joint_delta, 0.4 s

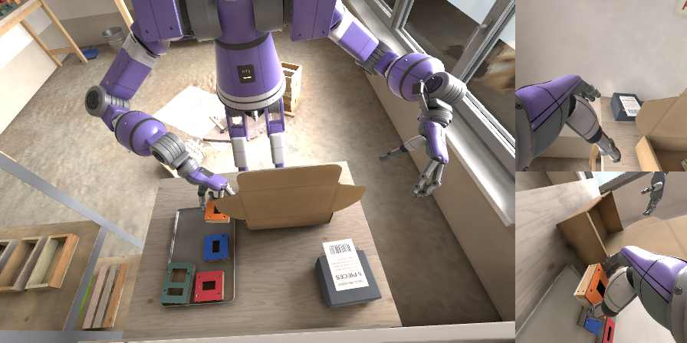R joints 42 55 -53 120 49 -40 -44, 427 -120 81, 56 -3 -83, 5 100 0, 64, tips 16 8 125, 24 86 126, 6 87 126, -10 42 58. L joints 1 47 28 108 83 -55 18, 435 364 191, 24 -66 -71, -96 -26 -9, 96, tips 15 12 123, 21 -106 124, 4 -106 125, -13 -107 122. Torso joints 497. Base. Camera 743 50 690, -58 -6 -81, 4 99 -10

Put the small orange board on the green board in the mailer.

R486516512546477482535485t500517499i500494500m500489499r500501498 L499500501501500500500500 B500500500
